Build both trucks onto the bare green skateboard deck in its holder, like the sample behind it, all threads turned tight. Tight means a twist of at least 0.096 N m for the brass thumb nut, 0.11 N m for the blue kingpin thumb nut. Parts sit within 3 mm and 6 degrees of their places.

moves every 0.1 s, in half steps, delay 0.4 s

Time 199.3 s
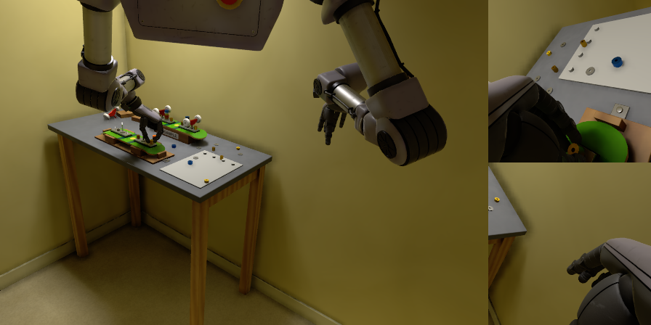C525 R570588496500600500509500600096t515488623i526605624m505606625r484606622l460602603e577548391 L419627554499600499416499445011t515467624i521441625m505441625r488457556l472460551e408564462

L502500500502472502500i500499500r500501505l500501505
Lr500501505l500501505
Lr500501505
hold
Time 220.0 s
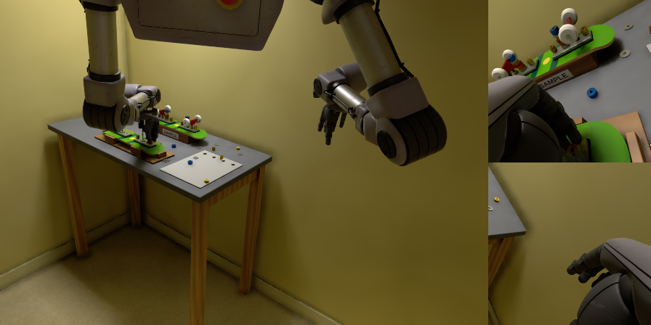C525 R571588496500600500509500600096t515488623i526605624m505606625r484606622l460602603e577548391 L419627554499600500471500404008t515466624i521443625m505443626r489460566l473463559e418568451

L498498502498616500500t501486495i499508497m500508496r500500497l500500497
L498498500498612500500i499509497r500500497
L500496500498574498500l500500498
L502496500498530498500r500500497l500500498
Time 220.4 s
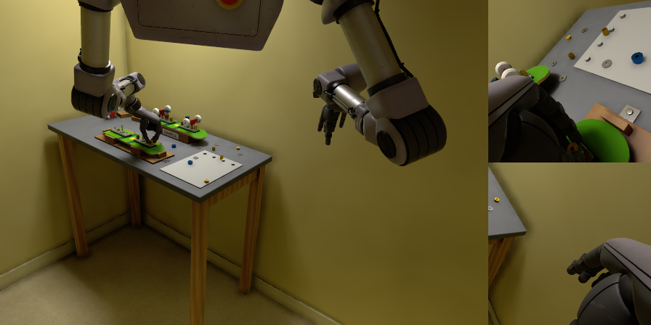C525 R570588496500600500509500600096t515488623i526605624m505606625r484606622l460602603e577548391 L418628553499600500407499462005t516464624i521443625m505444625r489460564l473463558e407561472

L500500498
Lt500486495i499508497r500499497l500499498
Lt500489496i500506498m500506497
Lt500496499i500502499m500502499r500500501l500501500
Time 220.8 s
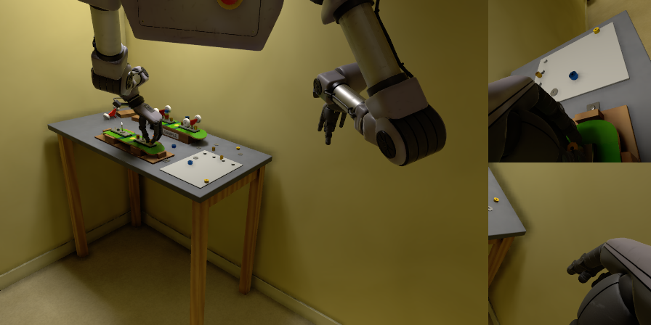C525 R571588496500600500509500600096t515488623i526605624m505606625r484606622l460602603e577548391 L418627554500600501402500522005t516464624i521443625m505445625r489460561l473463555e411553488

L500500500500490502500t501500500i500499500m500499500l500501501
L500500500500454502500t500501500
L498500498500414500500i500499500m500499500
L499500496500390500500t500501500
